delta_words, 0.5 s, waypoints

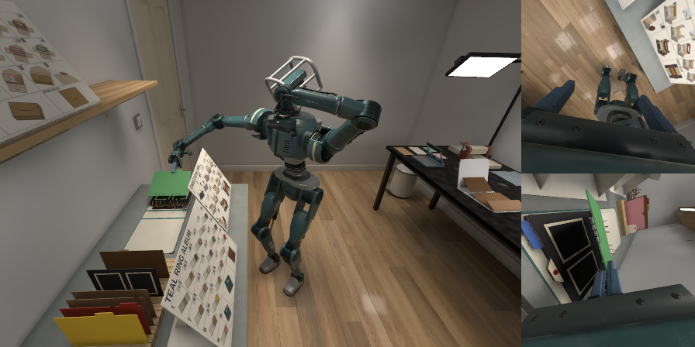R -499 681 1195, 4 37 -93, 2 -93 -37, 1. L 89 379 896, 0 100 0, -70 0 72, 110. Base. Camera 1649, 1 50 87, 100 -2 0

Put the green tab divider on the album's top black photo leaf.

R right 2 down 20 near 8 tipaway 0 open 1 L right 0 B500500500
